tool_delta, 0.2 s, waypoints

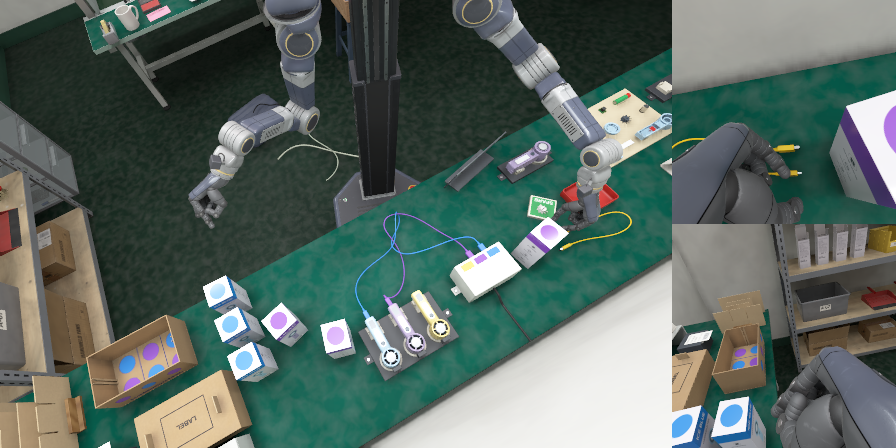R -428 805 406, 5 71 -71, -100 1 -6, 0, tips 21 44 80, 17 46 124, 7 44 74, -10 40 66, -22 39 60. L 554 1025 459, -44 90 1, -67 -34 66, 12, tips 16 -28 124, 15 -66 126, 6 -44 75, -10 -40 66, -22 -39 59. Base. Camera 1111, -11 90 43, 99 12 0

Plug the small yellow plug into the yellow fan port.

R500499499t500500500i499502501m500500500r500499501l500500500 L489490499506498511499t501500500i500500500m500500500r500500500l501500499 B500500500
